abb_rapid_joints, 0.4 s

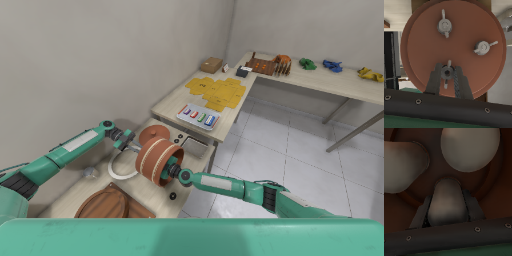R joints 29 15 -80 96 114 18 73, 464 206 168, 51 86 0, -78 47 -41, 49. L joints 40 53 -56 78 130 -88 63, 511 284 167, -37 -83 -41, 85 -48 20, 21. Torso joints 699. Base. Head 0 48. Camera 134 2 768, 67 0 -75, 0 -100 0
T_ROB_R: MoveAbsJ [29.2,14.7,-79.9,96.5,113.8,18.1,73.4], vmax, fine, tool0;
T_ROB_R: g_MoveTo 49.2;
T_ROB_L: MoveAbsJ [40.2,52.8,-56.2,78.0,129.6,-88.2,62.5], vmax, fine, tool0;
T_ROB_L: g_MoveTo 20.6;
Set_torso [699.4];
Set_base [0.0,0.0,0.0];
Set_head [0.0,48.0];

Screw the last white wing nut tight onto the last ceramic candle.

T_ROB_R: MoveAbsJ [29.1,14.6,-79.8,96.4,113.5,18.0,73.6], vmax, fine, tool0;
T_ROB_R: g_MoveTo 39.0;
T_ROB_L: MoveAbsJ [41.5,49.9,-57.9,73.4,132.5,-94.1,68.9], vmax, fine, tool0;
T_ROB_L: g_MoveTo 0.0;
